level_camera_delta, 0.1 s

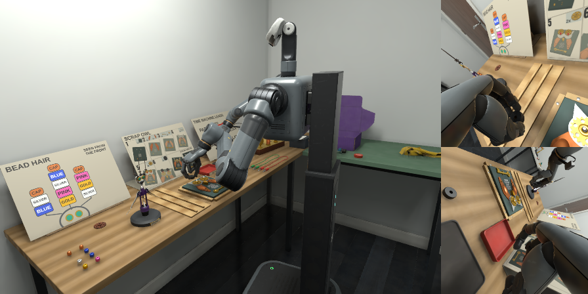R -32 460 1586, -39 90 20, -41 3 -91, 29, tips 17 15 108, 27 77 109, 6 44 74, -13 40 67. L -149 467 1173, -2 100 1, 90 1 43, 18, tips 17 -30 123, 25 -64 124, 6 -64 124, -13 -42 57. Base. Camera 1378, -1 28 96, 100 4 0

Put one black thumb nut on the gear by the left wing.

R500500499500500500499t500500500i500500500m500499499r500500500 L503500533501499500485t501490497i500505499m500505498r500501501 B500500500
